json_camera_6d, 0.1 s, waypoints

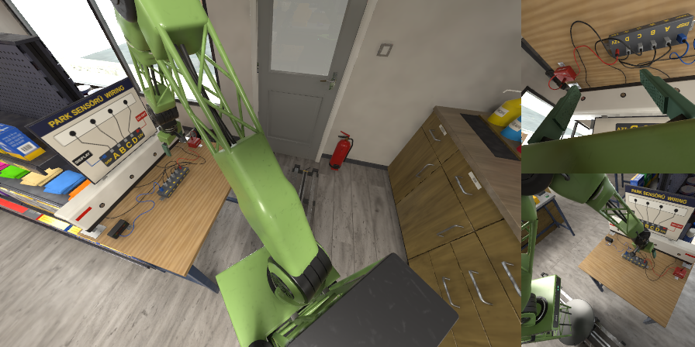R -444 -145 901, -23 43 87, -32 81 -48, 104. Base. Camera 1652, 0 -65 -76
{"arm": {"position": [-0.444, -0.145, 0.901], "rotation": [0.917, 0.395, 0.053, -0.322, 0.814, -0.484], "gripper": 0.104}, "base": [0.000, 0.000, 0.000]}

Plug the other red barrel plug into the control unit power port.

{"done": true}
